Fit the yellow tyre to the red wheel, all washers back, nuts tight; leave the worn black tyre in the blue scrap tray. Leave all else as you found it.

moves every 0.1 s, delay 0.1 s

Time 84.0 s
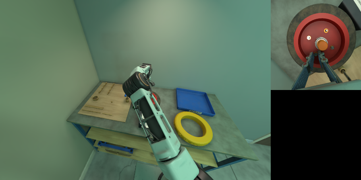C541 R522651412500600500448500415018e502559330

R500500500500459500500
R500500500500450500500
R500500500500448500500e506494500
R500500500500448500500
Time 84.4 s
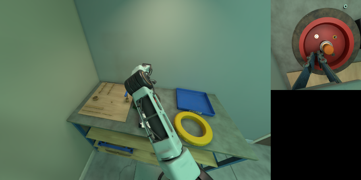C541 R522651412500600500497500400012e505556330

R500500500500448499500
R500500500500448499500
R500500500500448499500
R500500500499448499500
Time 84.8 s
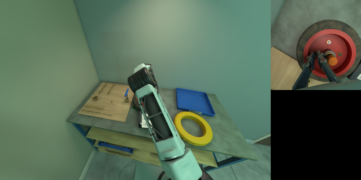C541 R522651412500600501567500426012e508554330

R500500500499448499500e509496501
R500500500500448500500
R500500500500448500500
R500500500500448499500
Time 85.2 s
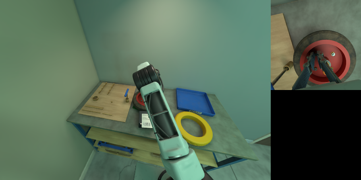C541 R523651412500600501600500495012e513551330

R500500500500448499500e508496501
R500500500500449499500
R500500500500448499500
R500500500500448499500
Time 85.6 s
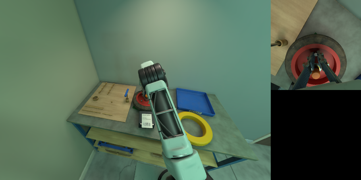C541 R523651412500600501575500566012e518549330

R500500500500448499500
R500500500499448499500
R500500500499449500500e510500502
R500500500500448500500
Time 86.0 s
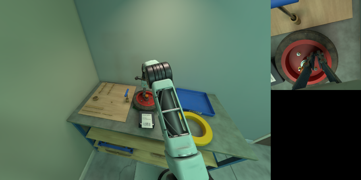C541 R522651412500600500507500600012e523548331

R500500500500448500500
R500500500500448500500
R500500500500448499500
R500500500500449499500
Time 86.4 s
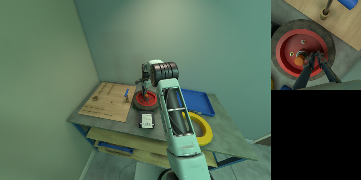C541 R522651412500600501435499576012e528547331

R500500500500451499500e509500501
R500498500500469500500
R500496500500489500500
hold
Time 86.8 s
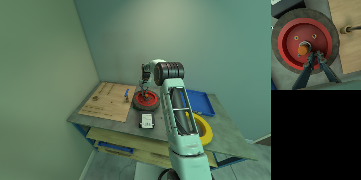C541 R523651412500600501402500522012e533546331

hold
hold
R500484500499508500500
R501468499500519500500
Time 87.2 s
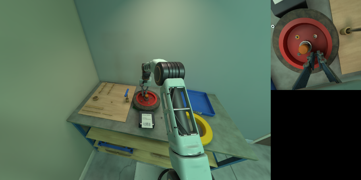C541 R522650412500600501402500520012e533546331

R506460493500533500500
R515463486500545500500
R527477475500550501500e499471477
R537492466500550501500e501470474
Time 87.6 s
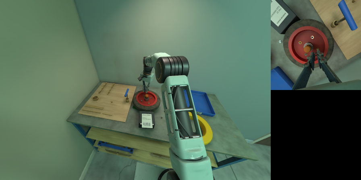C541 R526635409500600501421500562012e532538325

R541499461499548500500
R543500461499549500500
R542500461499549500500
R542501461499549500500
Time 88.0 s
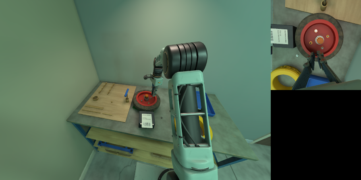C541 R542633393500600501484499599012e533525314

R541504462499549500500
R538509464499551500500
R531520471499553500500e496499498
R523531479500552500500e492507510
